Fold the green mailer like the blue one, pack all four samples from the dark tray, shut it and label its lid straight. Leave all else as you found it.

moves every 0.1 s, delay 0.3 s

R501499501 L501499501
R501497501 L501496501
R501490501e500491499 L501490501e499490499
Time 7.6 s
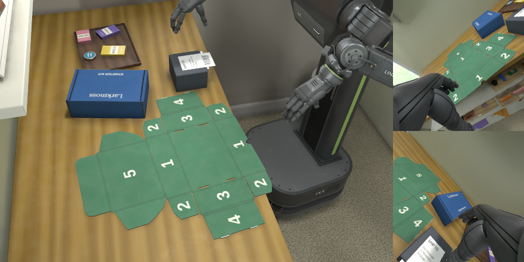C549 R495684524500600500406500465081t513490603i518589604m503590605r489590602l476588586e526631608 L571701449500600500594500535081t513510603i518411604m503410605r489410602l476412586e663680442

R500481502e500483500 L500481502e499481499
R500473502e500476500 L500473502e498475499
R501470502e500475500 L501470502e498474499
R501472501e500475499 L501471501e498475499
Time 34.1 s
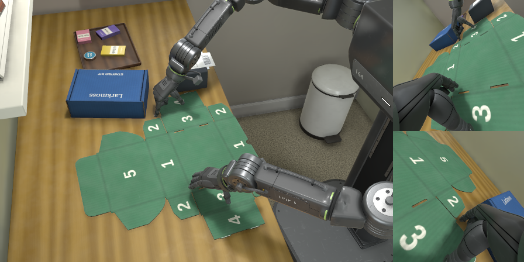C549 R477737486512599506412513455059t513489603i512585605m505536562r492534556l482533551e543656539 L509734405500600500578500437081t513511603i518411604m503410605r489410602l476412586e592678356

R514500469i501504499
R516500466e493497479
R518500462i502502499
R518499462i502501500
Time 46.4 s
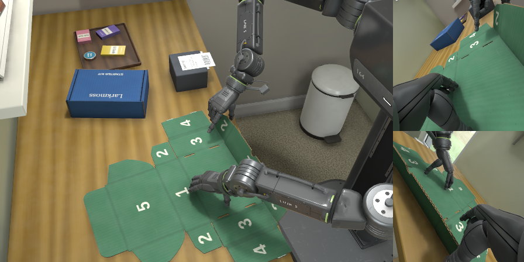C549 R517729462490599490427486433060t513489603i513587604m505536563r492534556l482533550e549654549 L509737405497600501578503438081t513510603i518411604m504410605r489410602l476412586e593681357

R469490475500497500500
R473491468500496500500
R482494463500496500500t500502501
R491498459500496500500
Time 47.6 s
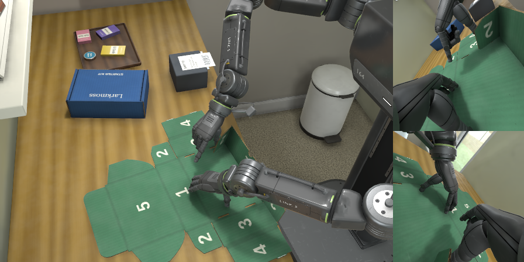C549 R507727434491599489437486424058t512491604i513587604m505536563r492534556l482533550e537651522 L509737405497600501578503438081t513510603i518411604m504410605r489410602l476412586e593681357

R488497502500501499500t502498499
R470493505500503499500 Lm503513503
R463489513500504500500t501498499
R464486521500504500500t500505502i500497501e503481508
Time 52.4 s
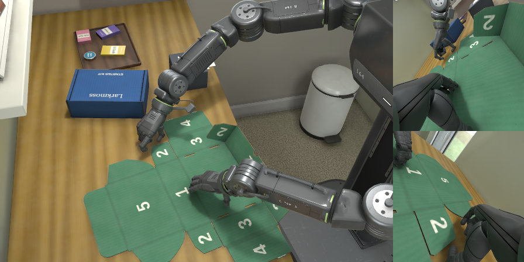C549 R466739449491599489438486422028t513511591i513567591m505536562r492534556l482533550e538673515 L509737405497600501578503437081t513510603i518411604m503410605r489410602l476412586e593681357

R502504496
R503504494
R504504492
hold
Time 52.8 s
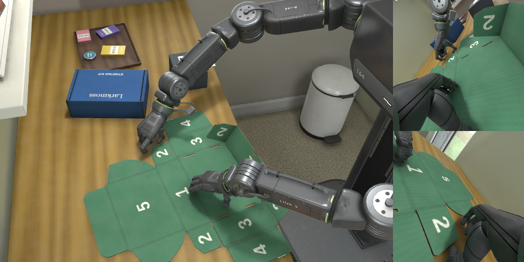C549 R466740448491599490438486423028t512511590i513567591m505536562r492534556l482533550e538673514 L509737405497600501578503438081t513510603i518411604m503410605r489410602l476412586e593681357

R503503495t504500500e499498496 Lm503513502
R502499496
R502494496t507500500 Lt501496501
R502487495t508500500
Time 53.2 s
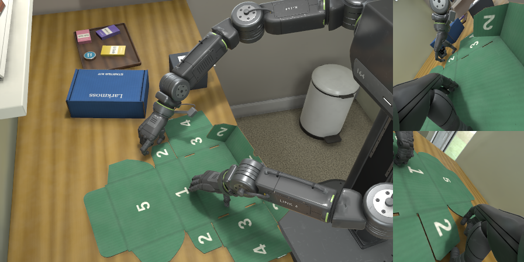C549 R466740447491599490438487423028t509511590i513567591m505536562r492534556l482533550e537673513 L509737405497600501578503438081t512510603i518411604m503410605r489410602l476412586e593681357

R503481493t509500500
R505477489t509501499
R508474485t510501499
R511473477 Lm503510503
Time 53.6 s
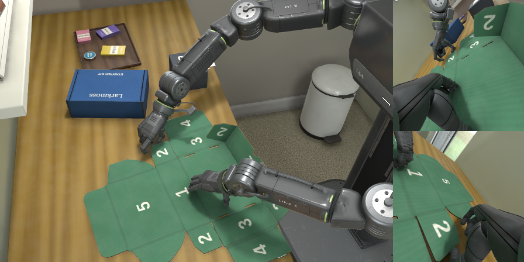C549 R466738447491599490438487423029t509510591i513567591m505536562r492534556l482533550e537671513 L508737405497600501578503437081t513510603i518411604m503412605r489410602l476412586e593681357

R514475471t511501499e497477488
R517482464t512501499e497479480
R518492460e499485476 Lm504509502
R518504459t510499499e500494472 Lm504509502
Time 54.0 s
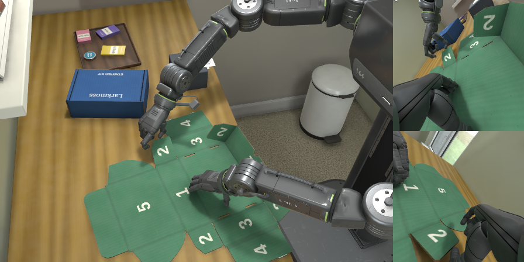C549 R468727442491599490438486423028t509511590i513567591m505536562r492534556l482533550e536664514 L509737405497600501578503438081t513510603i518411604m503412605r489410602l476412586e593681357

R517513461t505496500e501498469
R516520466t501495501
R514524470t498496500
R512530477t497497500
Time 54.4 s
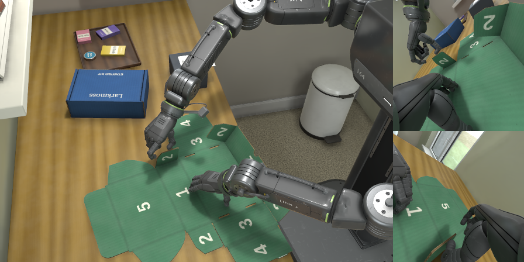C549 R474723430492599490438487423024t520515589i513567591m505536562r492534556l482533550e535657506 L509737405497600501578503438081t513508603i518411604m504411606r489410602l476412586e592681357

R509533483t497498500 Lm502509502
R505524491t497498500
R501509497 Lt499497500m502508502
R498487504t497499500
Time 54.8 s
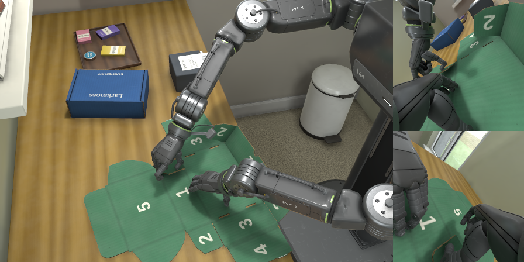C549 R479733418492599490438487423029t519510591i513567591m505536562r492534556l482533550e536660496 L509737405497600501578503438081t514509603i518411604m504411605r489410602l476412586e593681357

R495473510t496500499 Lt499498500
R491468519e495480520
R488473527t498501499e496484524
R486477533t499501500
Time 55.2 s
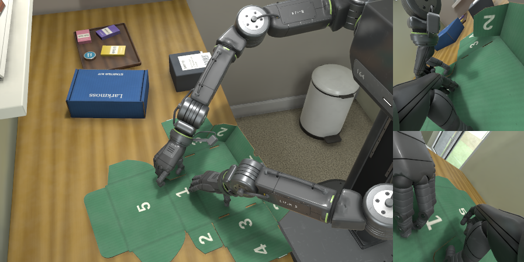C549 R479735417491599490438487423030t516509591i513567591m505536562r492534556l482533550e537664493 L509737405497600501578503437081t513508603i518411604m504411605r489410602l476412586e592681357

R485477536500499499500
R488478538501496499500 Lm502508502
R494480540502491498500
R505487545504487498500
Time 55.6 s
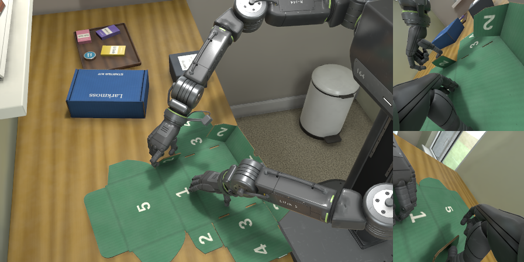C549 R475724427491599490438486423029t513511591i513567591m505536562r492534556l482533550e535657502 L509737405497600501578503437081t513509603i518411604m504411605r489410602l476412586e593681357

R514494551505485497500 Lm502507502
R518499555504485497500e509503548
R518503557502486498500e513505549
R516509557499488499500e516510548
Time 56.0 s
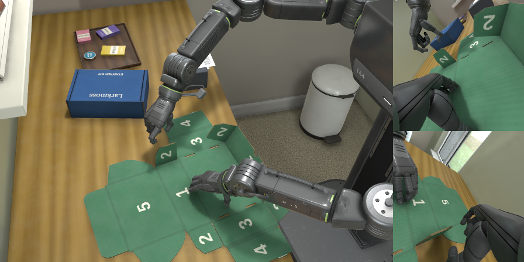C549 R475718442494599492447490416028t513511591i513567591m505536562r492534556l482533550e536657516 L509737405497600501578503437081t513509603i518411604m504411605r489410602l476412586e592681357

R513516556497490500500
R510525551496491501500
R508533543496491501500
R505542527497493501500
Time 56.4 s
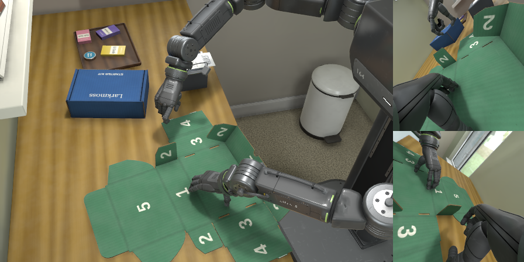C549 R481719463497600492461492408028t513511591i513567591m505536562r492534556l482533550e541658535 L509737405497600501578503437081t513509603i518411604m503411605r489410602l476412586e593681357

R502546512 Lm503506503
R501535503
hold
R501504499500500500500
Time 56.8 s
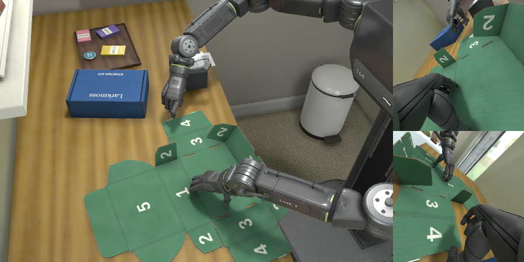C549 R484732476496599487471487405028t513511591i513567591m505536562r492534556l482533550e547667545 L509737405497600501578503437081t513509603i518411604m503411605r489410602l476412586e593681357

hold
hold
hold
Lm502505502
hold
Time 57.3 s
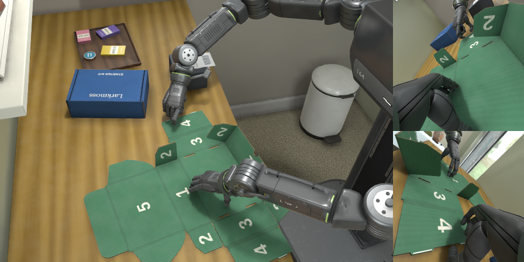C549 R485738477496599487471486405028t513511591i513567591m505536562r492534556l482533550e547672544 L509737405497600501578503437081t513509603i518411604m503411606r489410602l476412586e593681357

hold
hold
hold
Lm502505501
hold
Lm502504501
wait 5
Lm503504503
hold
R500501500
R499505499
R499511498500499500500
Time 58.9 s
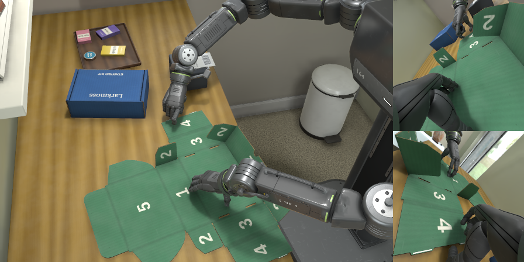C549 R485738477496599487471486405028t513511591i513567591m505536562r492534556l482533550e547672544 L509737405498600501578502437081t513509603i518411604m503411605r489410602l476412586e592681357

R499511496
R501507496e499501496
R502505493e498499496 Lm503504502
R504505491t501500500e498499497
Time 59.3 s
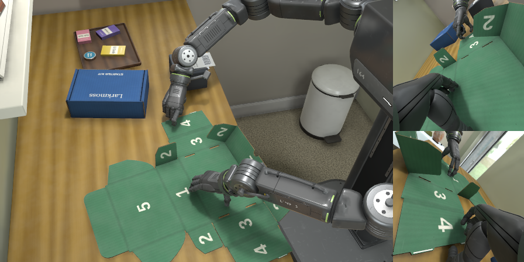C549 R484740476496599487472486405028t513511591i513567591m505536562r492534556l482533550e547673543 L509737405497600501578503438081t513508603i518411604m503411605r489410602l476412586e593681357

R503504491
hold
R502502495t504501500 Lm503504501
R502499496t505501500
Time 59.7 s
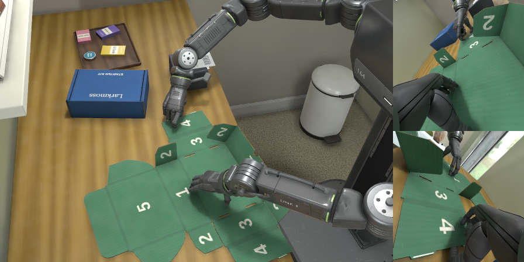C549 R485740475496599487472487405029t511511591i513567591m505536562r492534556l482533550e546673542 L509737405497600501578503438081t513508603i518411604m503410606r489410602l476412586e592681357

R502495495 Lm503503501
R502491495t506502499
R503487493t506503499
R504484491t507503499 Lm503502502
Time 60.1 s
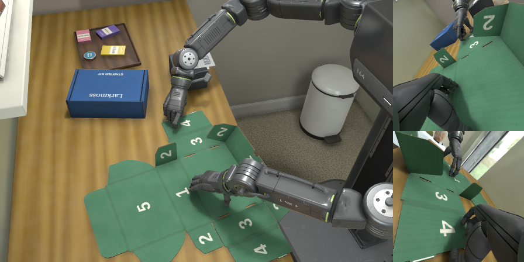C549 R485740474496599488472487405029t510510591i513567591m505536562r492534556l482533550e546672542 L509737405497600501578503438081t513509603i518411604m503411605r489410602l476412586e592681357

R506481488t507504498
R507480484
R509480480t508504498 Lt500497501
R510483477t508504498 Lm503501503
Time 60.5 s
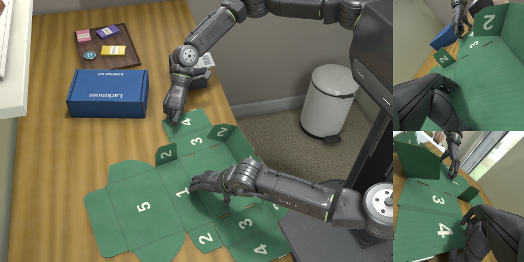C549 R485736474496599487472486405030t510509591i513567591m505536562r492534556l482533550e546670543 L509737405497600501578503438081t513509603i518411604m503411605r489410602l476412586e593681357

R509490480
R506498487
R500503499t507502498 Lt501498500
R493499513t503501499e503500505 Lm503501501
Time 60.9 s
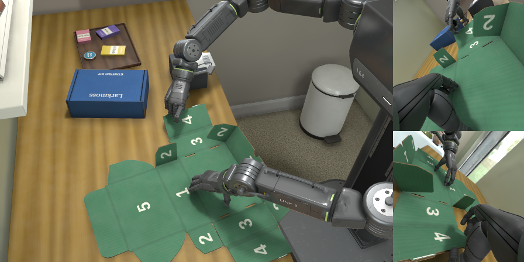C549 R487728470496599487472487405029t511510591i513567591m505536562r492534556l482533550e546666544 L509737405497600501578503438081t512509603i518411604m503411605r489410602l476412586e593681357

R491505518t502500499e503503504
R492515517e501507501
R493523515t498498500 L503512501
R493525513t497497500 Lm502502501
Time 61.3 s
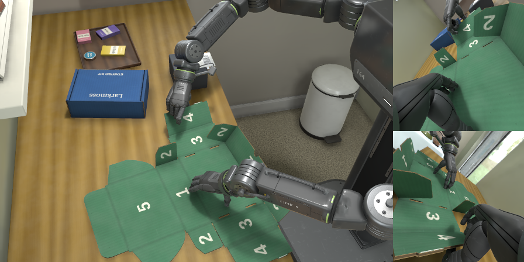C549 R488727468496599487473487405025t518514590i513567591m505536562r492534555l482533550e546666543 L509737405497600501578503438081t513508603i518411604m504410606r489410602l476412586e593681356

R495524510498500500500t496497500
R498522506496500501500t496498501
R499516502496500501500
R500508501t498499500
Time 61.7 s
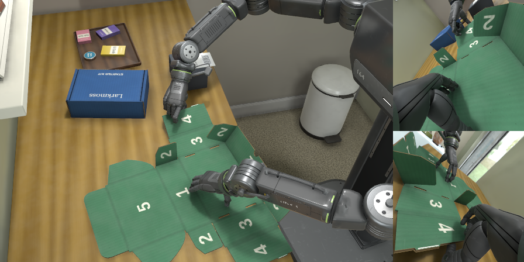C549 R485734474496599487472486405026t518513590i513567591m505536562r492534555l482533550e547669544 L509737405497600501578503438081t513508603i518411604m504410605r489410602l476412586e593681356

hold
Lt501498501
hold
hold
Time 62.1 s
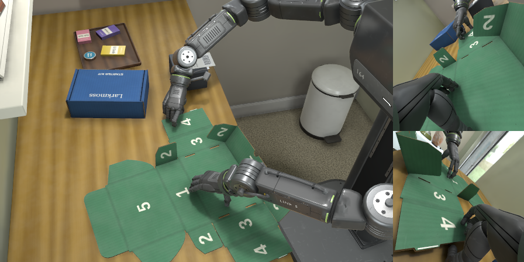C549 R485740475495598483472482406028t514511591i513567591m505536562r492534555l482533550e548674544 L509737405497600501578503437081t513508603i518411604m503410605r489410602l476412586e593681357

hold
hold
hold
hold
Lm502501502
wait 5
Lt502498500
hold
hold
hold
hold
R501500495
R504500491
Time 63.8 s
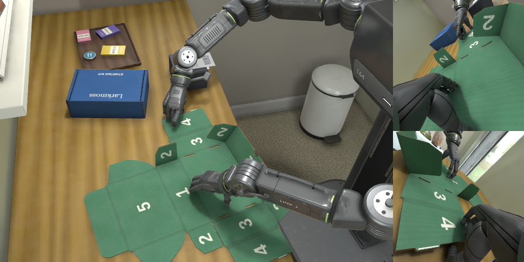C549 R485740475495598483472482406028t513511590i513567591m505536562r492534555l482533550e548674544 L509737405497600501578503437081t513508603i518411604m503410605r489410602l476412586e593681357

R505500489
R506498489500499500500
R507489488500494500500
R509479486499488499500
R510469485499483497500e492488490
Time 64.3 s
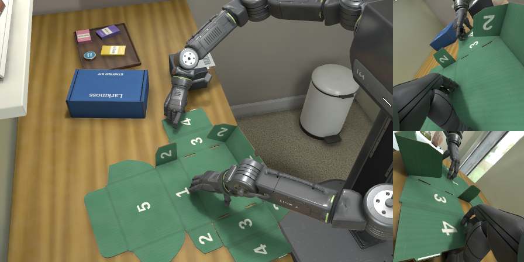C549 R486740473495598483472482406028t513511590i513567591m505536562r492534555l482533550e547674543 L509737405497600501578503437081t513508603i518411604m503410605r489410602l476412586e593681357

R512464483499480495500
R513462481500480495500
R514464478500482496500
R515467474500484497500 Lm503501501
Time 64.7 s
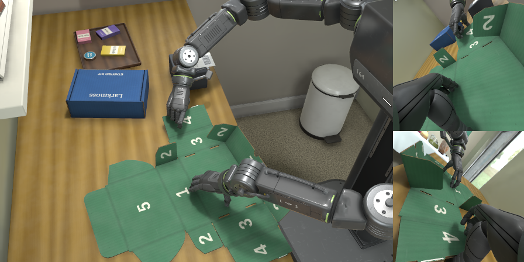C549 R488735469497598482481482404029t513511591i513567591m505536562r492534555l482533550e546672542 L509737405497600501578503437081t513508603i518411604m503410605r489410602l476412586e593681356

R517470471500485498500t500501500
R518474468500487499500
R519478465500489500500e491490478
R519485462500492500500e492492477
